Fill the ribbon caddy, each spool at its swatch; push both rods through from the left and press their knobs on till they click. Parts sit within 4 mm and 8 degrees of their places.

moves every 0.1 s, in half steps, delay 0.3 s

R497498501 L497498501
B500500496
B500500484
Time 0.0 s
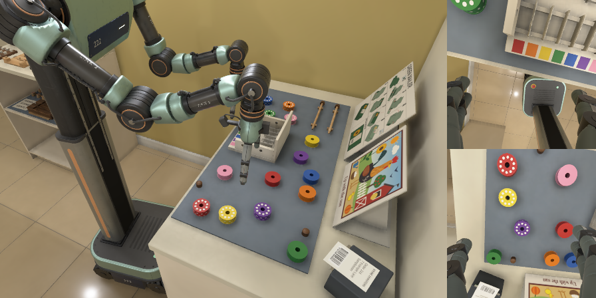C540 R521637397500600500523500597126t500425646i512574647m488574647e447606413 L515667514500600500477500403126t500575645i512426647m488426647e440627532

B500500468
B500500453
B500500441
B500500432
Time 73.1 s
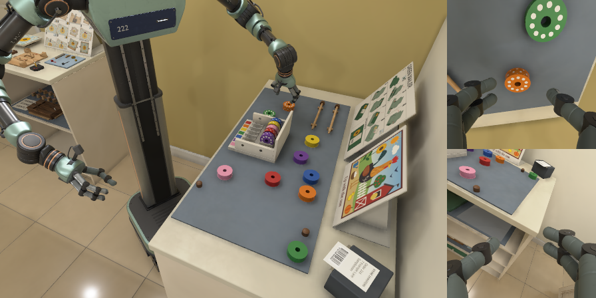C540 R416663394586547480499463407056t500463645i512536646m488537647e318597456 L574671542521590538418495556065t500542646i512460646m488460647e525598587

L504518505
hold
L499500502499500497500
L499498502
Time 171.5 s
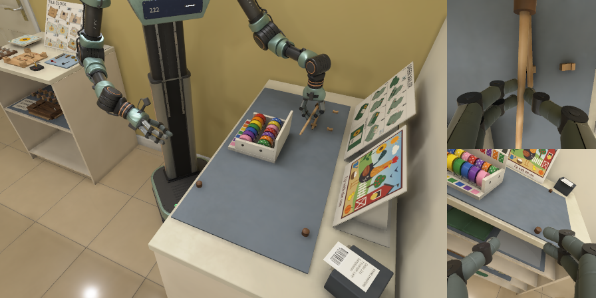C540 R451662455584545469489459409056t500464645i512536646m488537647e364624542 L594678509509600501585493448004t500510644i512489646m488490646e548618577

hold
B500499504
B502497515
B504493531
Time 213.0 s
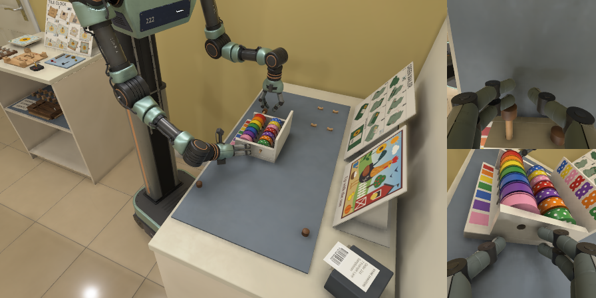C540 R520684462567545559574451454041t500471646i512529647m488529647e423628473 L554680529500600501591500458016t500517645i512484646m488484647e494629580

Rt500497500
L495496490
L494496487
L493496484
Rt500498501 L491496480
L489496479m500500499
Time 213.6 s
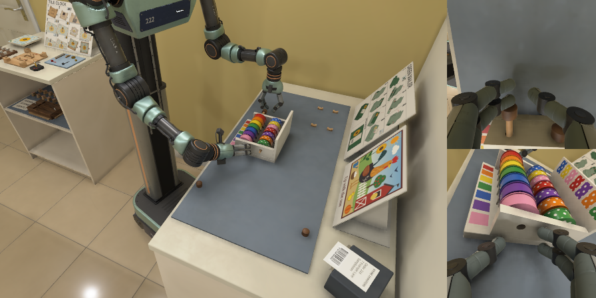C540 R520684462567545559574450454042t500470645i512528646m488529647e423628473 L554680528500600501591500458016t500517645i512484646m488485647e494629579

L489498479
L488498481m500499500
Rt500498501 L489496479
L489496479
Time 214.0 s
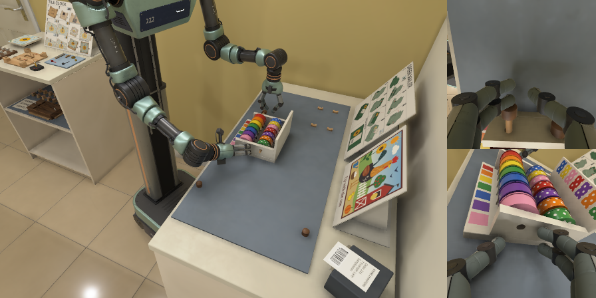C540 R520684462567545559574450454042t500470645i512528646m488529647e423628473 L553680527500600501591500458016t500517645i512484646m488485647e493629578

L489496479
L488496481
L488496481
L489496479
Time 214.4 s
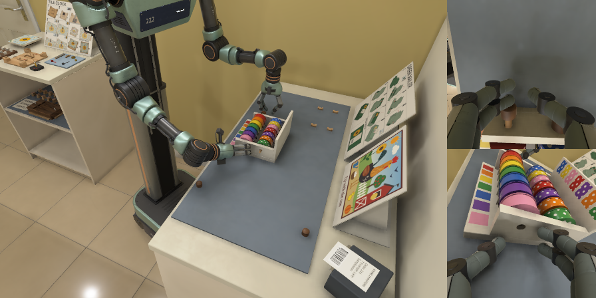C540 R520684462567545559574450454041t500470645i512528647m488529647e423628473 L552680524500600501591500458016t500517645i512484646m488484647e492630575

L489496479
L489496479
R505500515 L489496479
R507500516 L489496479
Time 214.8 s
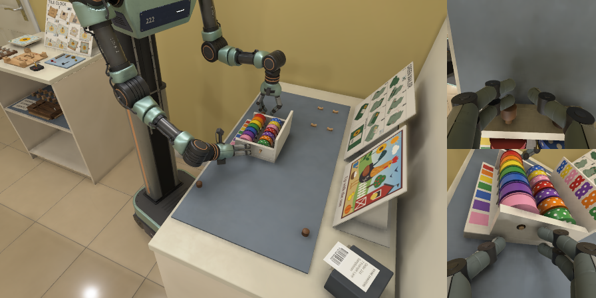C540 R520684462567545559574450454041t500470645i512528647m488529647e423628473 L551680522500600501591500458016t500517645i512484646m488484647e491630572

R506500518 L488496481m500501500
hold
hold
L492496483
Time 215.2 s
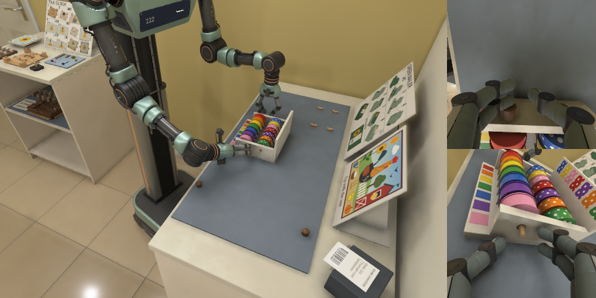C540 R520684462567545559574450454041t500471645i512529647m488529647e423628473 L551680520500600501591500458016t500517645i512484646m488484647e490630571

hold
R505498515 L492496486
R499496502 L497496498m500500499
R490492486500500500500t500497501 L501492510
R471478475496502507500 L500480519498496503500
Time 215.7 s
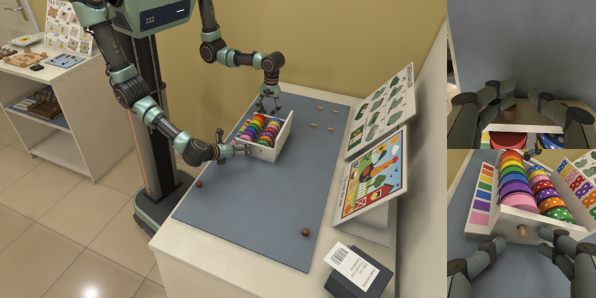C540 R520685462567546559574450454041t500471645i512529646m488529647e422628473 L550680520500600502591500458016t500517645i512484646m488484647e490630570

R448466470490504513500t500501500 L497470524500494507500
R423468473486506519500 L491468518500494507500
R404478473482508524500i500500499 L488474511500494507500
R394488474480510528500t500501499 L491484506501498506500
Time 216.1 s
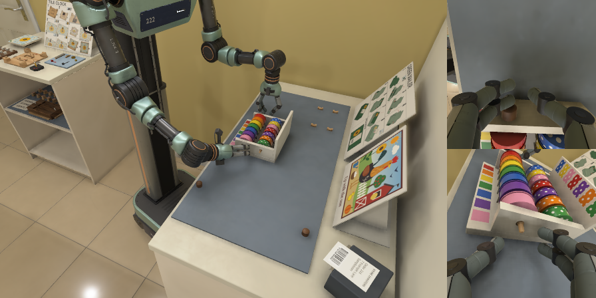C540 R516682458566549557575452454044t500468646i512529647m488529647e417629473 L551678522498600500591501459016t500517645i512484646m488484646e492630575

R394494474479510527500
R397496476479508527500
R399498477480508528500
R411498480484506523500
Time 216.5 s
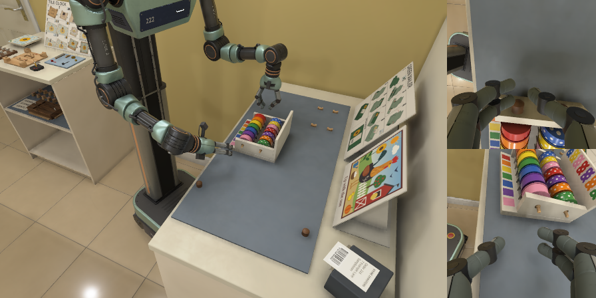C540 R499679453560564548580459455042t500470646i512529647m488529647e404630476 L549673525494600500592506462016t500517645i512484646m488484646e494629576

R423498483487506518500
R444498488492504514500
R460498492494502510500
R479498496
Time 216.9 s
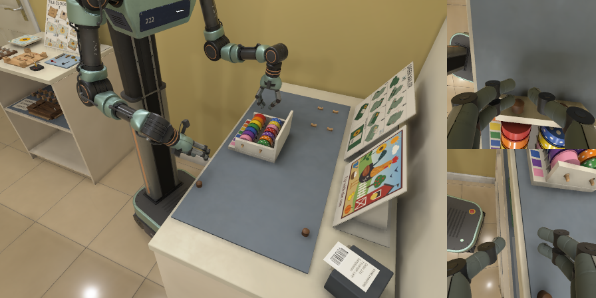C540 R476679447548581533584469456042t500470645i512529646m488529647e384628477 L549673524494600501592506461016t500517645i512484646m488484646e494629576

hold
hold
hold
hold
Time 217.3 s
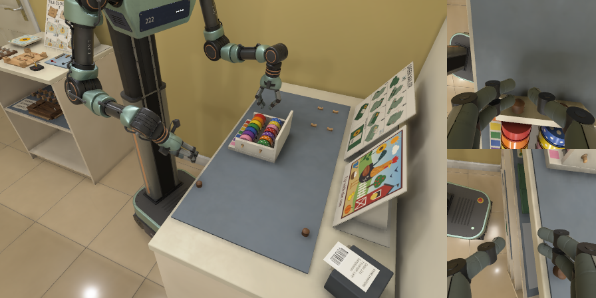C540 R469679446543585529585472455042t500470645i512529646m488529647e380627476 L549673524494600501592506461016t500517645i512484646m488484646e494629576

hold
R500500500 L498498503
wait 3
B500499503
B500496511
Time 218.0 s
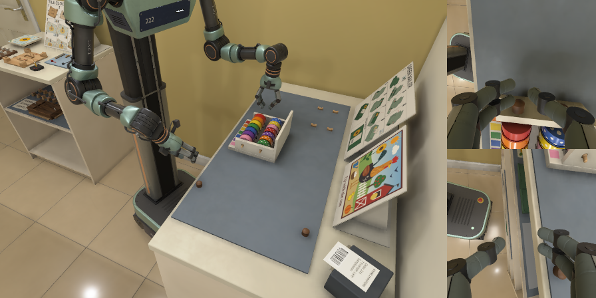C540 R469679446543585529585472456042t500470645i512529646m488529647e380627476 L549673525494600501592506461016t500517645i512484646m488484646e494629576

R499498502 B499491523
B499486536
B499481547
B499477558
B499474566
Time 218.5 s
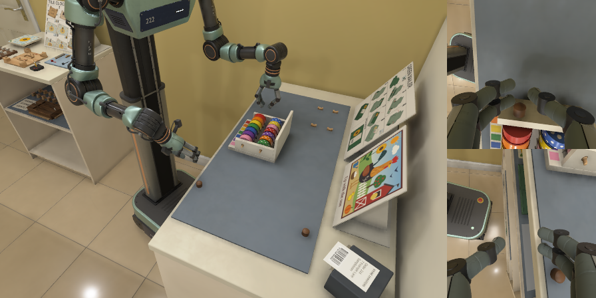C540 R471679446542585530586472458042t500470645i512529646m488529647e381627473 L549674528494600500593506464016t500517645i512484646m488484646e492629577

B499471573
B499470576
B499468581
B500469580
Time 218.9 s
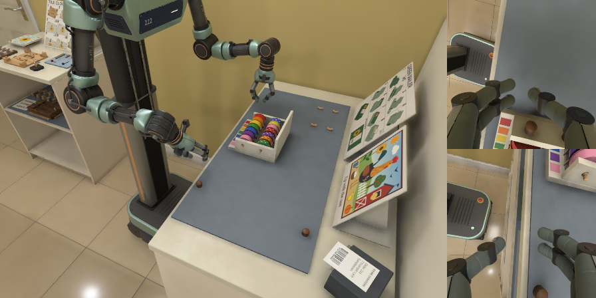C540 R481679447536585538593472475042t500470645i512529646m488529647e388627456 L542673542494600499598506482016t500517645i512484646m488484646e475629580

B500468580
B500470576
B499473570
L499500502 B499475565
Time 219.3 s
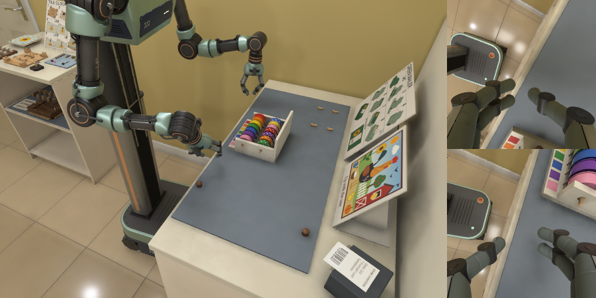C540 R493679452526585545596472497042t500470645i512529646m488529647e401627438 L530673558494600498600506505016t500517645i512484646m488484646e456629580

B499479554
B499483543
B499488532
B500492521
